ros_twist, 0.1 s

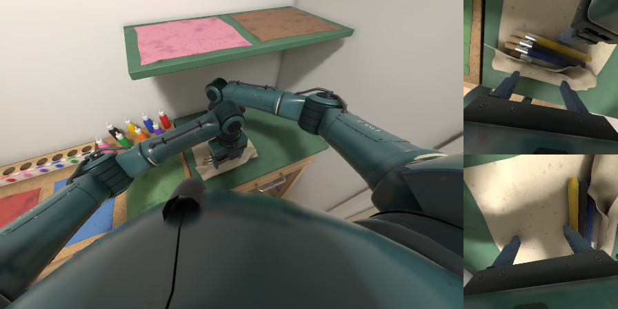R 537 -63 823, -4 5 -100, -98 -18 3, 87. L 400 -71 853, 9 2 -100, 27 -96 1, 82. Base. Head -13 54. Camera 100 -16 1308, 57 -13 -81, -22 -97 0

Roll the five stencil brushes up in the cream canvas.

right_twist: {linear: {x: 0.003, y: -0.014, z: 0.043}, angular: {x: 0.00, y: 0.00, z: 0.00}}
right_gripper: {position: 0.083}
left_twist: {linear: {x: 0.001, y: 0.046, z: 0.020}, angular: {x: 0.01, y: 0.04, z: -0.51}}
left_gripper: {position: 0.078}
cmd_vel: {linear: {x: 0.000, y: 0.000}, angular: {z: 0.00}}
head: {pan: 0.00, tilt: 0.00}
